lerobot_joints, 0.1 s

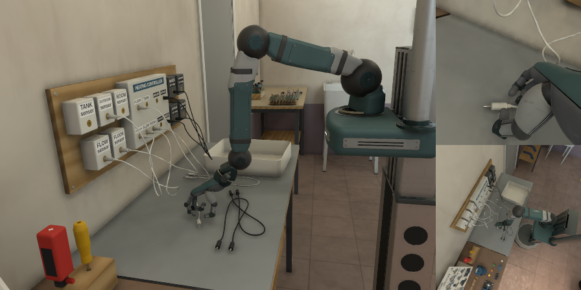R joints -17 63 114 -39 32, 542 181 19, 5 35 -94, 99 -14 0, 16, tips 17 25 106, 17 69 108, 6 43 74. Torso joints 757. Base. Camera 173 1135 566, 28 -92 -28, -96 -28 -5
{"j1.pos": -17.1, "j2.pos": 63.0, "j3.pos": 114.3, "j4.pos": -39.0, "j5.pos": 32.1, "grip.pos": 16, "thumb_x.pos": 17.4, "thumb_y.pos": 25.3, "thumb_z.pos": 106.5, "index_x.pos": 17.2, "index_y.pos": 68.8, "index_z.pos": 107.9, "middle_x.pos": 6.4, "middle_y.pos": 43.2, "middle_z.pos": 74.3, "t1.pos": 756.9, "forward.pos": 0.0, "left.pos": 0.0, "turn_left.pos": 0.0}

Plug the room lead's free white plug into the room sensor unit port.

{"j1.pos": -17.6, "j2.pos": 65.9, "j3.pos": 111.7, "j4.pos": -39.5, "j5.pos": 32.5, "grip.pos": 17, "thumb_x.pos": 17.3, "thumb_y.pos": 25.0, "thumb_z.pos": 106.5, "index_x.pos": 17.2, "index_y.pos": 68.7, "index_z.pos": 107.9, "middle_x.pos": 6.4, "middle_y.pos": 43.7, "middle_z.pos": 73.7, "t1.pos": 756.9, "forward.pos": 0.1, "left.pos": 0.0, "turn_left.pos": 0.0}
